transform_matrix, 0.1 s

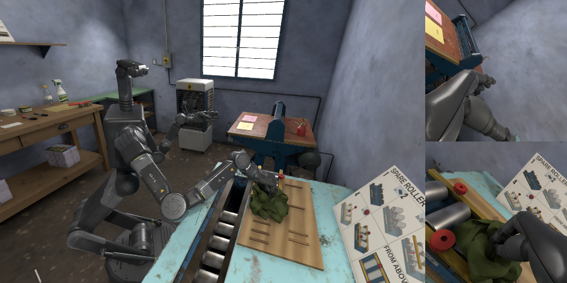R 574 -452 82, 21 -3 -98, 90 -39 20, 0, tips 8 44 124, 23 46 124, 5 53 128, -10 43 56, -22 42 51. L 521 143 260, 65 -75 10, -76 -65 4, 96, tips 15 12 123, 21 -106 124, 4 -106 125, -13 -107 122, -28 -104 102. Base. Camera 100 -1043 651, 30 86 -42, 95 -32 3
right matrix: 0.384 0.900 0.205 0.574 0.922 -0.386 -0.030 -0.452 0.052 0.201 -0.978 0.082; gripper: 0.000; thumb: 0.008 0.044 0.124; index: 0.023 0.046 0.124; middle: 0.005 0.053 0.128; ring: -0.010 0.043 0.056; little: -0.022 0.042 0.051
left matrix: -0.034 -0.758 0.651 0.521 0.102 -0.651 -0.752 0.143 0.994 0.041 0.100 0.260; gripper: 0.096; thumb: 0.015 0.012 0.123; index: 0.021 -0.106 0.124; middle: 0.004 -0.106 0.125; ring: -0.013 -0.107 0.122; little: -0.028 -0.104 0.102
base: 0.000 0.000 0.000

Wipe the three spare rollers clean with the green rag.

right matrix: 0.384 0.901 0.203 0.595 0.922 -0.386 -0.030 -0.423 0.051 0.198 -0.979 0.081; thumb: 0.016 0.056 0.120; index: 0.022 0.042 0.123; middle: 0.006 0.042 0.122; ring: -0.010 0.044 0.055; little: -0.021 0.042 0.051
left matrix: -0.034 -0.758 0.651 0.521 0.103 -0.651 -0.752 0.143 0.994 0.042 0.100 0.260
base: 0.000 0.000 -0.001
